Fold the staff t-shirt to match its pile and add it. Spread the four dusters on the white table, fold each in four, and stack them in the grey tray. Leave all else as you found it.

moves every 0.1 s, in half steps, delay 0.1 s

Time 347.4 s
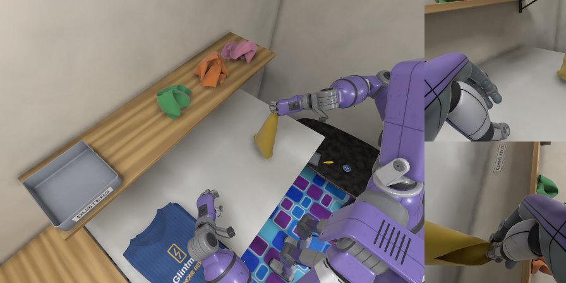C556 R567685417472567569407500462000t516549624i522557627m504550627r487547622e672657423 L504708320538585537537523410029t515475624i521431625m504431625r487430622e544699233

R453546468499500499500e438522504 L495500489496500507500
R451546469497500500500e436522500 L496500490494500508500
R451546469497502500500 L496498490494500508500
R451548469 L496500490494500508500
R453546468499500499500 L496500490494500508500
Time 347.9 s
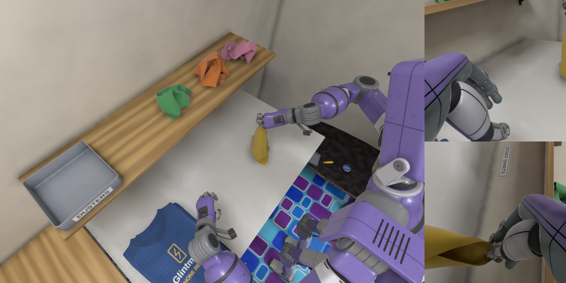C556 R554697409474568568407500464000t516549624i522557627m504550627r487547622e655663424 L503708318532589533536522409029t515475624i521431625m504431625r487430622e544697231

R453546468497500497500 L496500490496500507500
R453544468 L496498490496500507500
R450546468497500500500 L496498490496500507500
R451546469497502500500 L496500490496500507500
R453546468e448526477 L497500489497498506500
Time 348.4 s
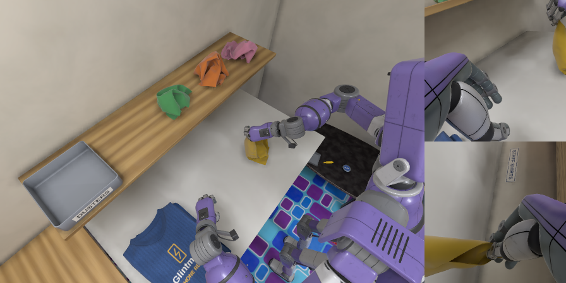C556 R541709400475570567407501464000t516549624i522557627m504550627r487547622e639672420 L502708315526592530534520408029t515475624i521431625m504431625r487430622e544695229

R453550468497500500500e448526475 L497500489497498506500
R451548469497500500500e451526472 L497500489497500506500
R451550469e453530468 L496500490496500507500
R453548468497500500500e453528465 L497498491496500507500
R454548469497502500500e456528465 L497500491496500507500
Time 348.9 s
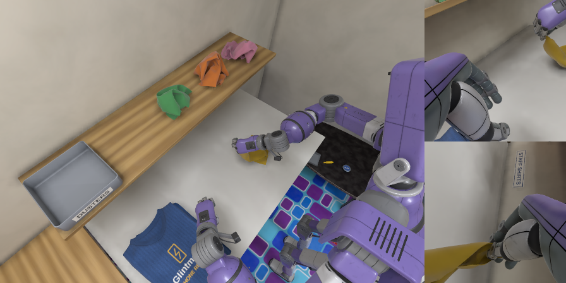C556 R529722392476572566406501465000t516549624i522557627m504550626r487547622e625679413 L501708312520594527534519408029t515475624i521431625m504431625r487430622e545693227

R454548469497502500500 L497500491496500507500
R454548469 L497500491497500506500
R457546472497500500500 L499500493497500506500
R457544472 L499500493496500507500
R458542473497500500500 L497498494496500507500
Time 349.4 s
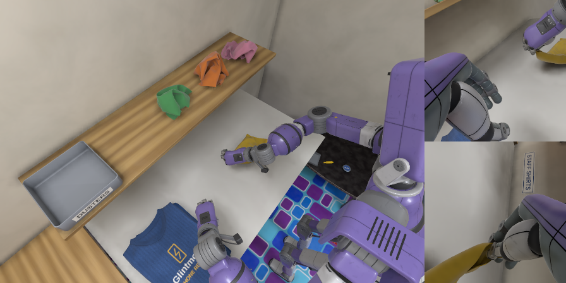C556 R517734385478573564406501466000t516549624i522557627m504550627r487547622e614686403 L500708310515596524533518407029t515475624i521431625m504431625r487430622e546693225

R460540472497500500500 L497500494497500506500
R462540475496502498500 L499500496498500507500
R462538475496500498500 L499500496498500507500
R465536478494500500500 L499500499497498506500
R467536477494500500500e473504460 L499500499497498506500
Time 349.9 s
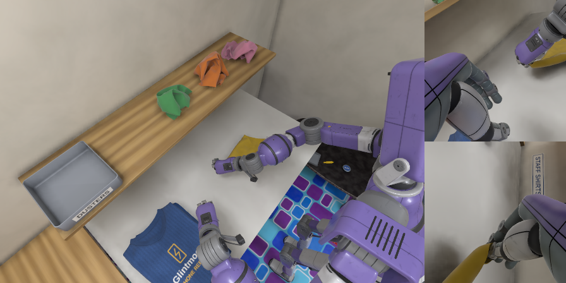C556 R507745378479575562406501467000t516549624i522557627m504550626r487547622e605691391 L499708308509597521532517407029t515475624i521431625m504431625r487430622e547692224

R469532479494500500500 L499500499498500507500
R468528481496500498500 L499500499498500507500
R476526484496500498500 L500500497497498506500
R483518488
R492510494497498500500
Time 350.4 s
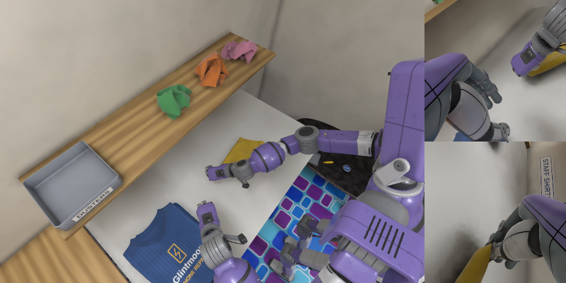C556 R499753373480578559405501467000t516549624i522557627m504550626r487547622e598692381 L499708308503598519532517407029t515475624i521431625m504431625r487430622e547692223

hold
hold
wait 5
Rt505536478i497471486m501488492r500501500
R500498500t502514492i498486493m500499496r500509501
Rt500487500i499504498m500514500r500516500
